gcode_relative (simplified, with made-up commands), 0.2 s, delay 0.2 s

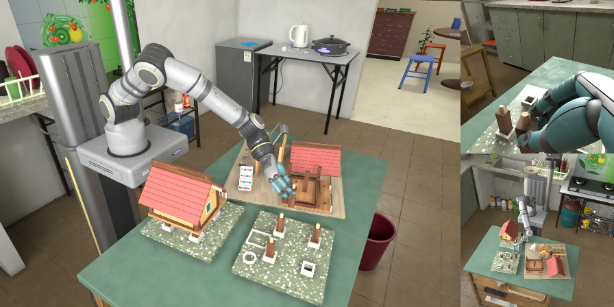R 644 58 143, 71 18 -69, 24 -97 -1, 12, tips 10 27 106, 18 51 107, 3 53 107. Base. Camera 839 -556 641, -46 72 -52, 84 54 -1

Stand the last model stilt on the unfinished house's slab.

G91 G1 X27.6 Y-34.5 Z-11.5 A0.1 B0.3 C-1.4 S0.0
